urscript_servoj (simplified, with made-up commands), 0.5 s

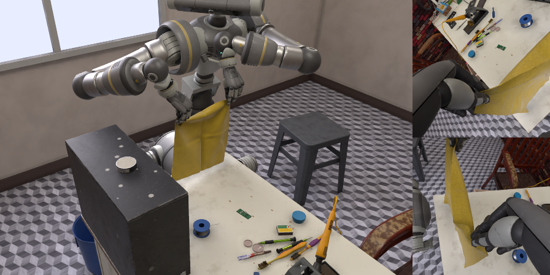R joints -22 71 57 137 108 -90 -4, 353 -310 276, -34 0 -94, 67 70 -24, 0, tips 11 36 106, 17 41 105, 2 43 107, -11 39 102, -24 40 91. L joints 103 0 -78 133 69 -115 115, 353 -101 279, -17 2 -99, -97 16 17, 0, tips 14 -43 103, 19 -55 108, 3 -45 107, -11 -38 102, -23 -39 92. Torso joints 202. Camera 1282 -895 889, -67 51 -54, 60 80 0
right: servoj([-0.3825, 1.2394, 0.9907, 2.3912, 1.8829, -1.5736, -0.0720])
right: rq_move(255)
right: set_thumb([0.011, 0.036, 0.106])
right: set_index([0.017, 0.041, 0.105])
right: set_middle([0.002, 0.043, 0.107])
right: set_ring([-0.011, 0.039, 0.102])
right: set_little([-0.024, 0.040, 0.091])
left: servoj([1.7943, -0.0062, -1.3685, 2.3161, 1.2038, -2.0120, 2.0133])
left: rq_move(255)
left: set_thumb([0.014, -0.043, 0.103])
left: set_index([0.019, -0.055, 0.108])
left: set_middle([0.003, -0.045, 0.107])
left: set_ring([-0.011, -0.038, 0.102])
left: set_little([-0.023, -0.039, 0.092])
set_torso([0.202])

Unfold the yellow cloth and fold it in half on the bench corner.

right: set_thumb([0.013, 0.048, 0.102])
right: set_index([0.017, 0.036, 0.104])
right: set_middle([0.003, 0.038, 0.105])
right: set_little([-0.023, 0.040, 0.092])
left: set_thumb([0.013, -0.046, 0.102])
left: set_index([0.019, -0.053, 0.108])
left: set_middle([0.004, -0.043, 0.106])
